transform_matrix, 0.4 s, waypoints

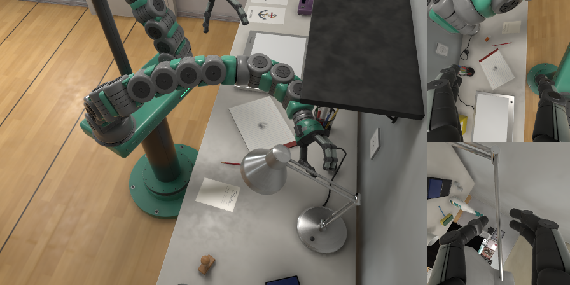R 868 -106 346, 70 -70 -16, 46 27 84, 36, tips 0 -27 145, 12 26 146, -12 26 146. L 354 187 434, 46 -37 -81, -87 -37 -32, 126, tips 0 75 145, 12 -74 147, -12 -74 147. Camera 933 -625 1167, -37 43 -82, 82 58 -6
right matrix: 0.543 0.464 0.700 0.868 0.663 0.274 -0.697 -0.106 -0.515 0.842 -0.159 0.346; gripper: 0.036; thumb: 0.000 -0.027 0.145; index: 0.012 0.026 0.146; middle: -0.012 0.026 0.146
left matrix: 0.178 -0.871 0.458 0.354 -0.852 -0.369 -0.372 0.187 0.493 -0.324 -0.807 0.434; gripper: 0.126; thumb: 0.000 0.075 0.145; index: 0.012 -0.074 0.147; middle: -0.012 -0.074 0.147

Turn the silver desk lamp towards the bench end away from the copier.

right matrix: 0.541 0.463 0.702 0.895 0.665 0.276 -0.694 -0.129 -0.515 0.842 -0.158 0.338; gripper: 0.023; thumb: 0.000 -0.019 0.145; index: 0.012 0.020 0.146; middle: -0.012 0.020 0.146
left matrix: 0.178 -0.871 0.458 0.354 -0.852 -0.369 -0.372 0.187 0.493 -0.324 -0.808 0.434
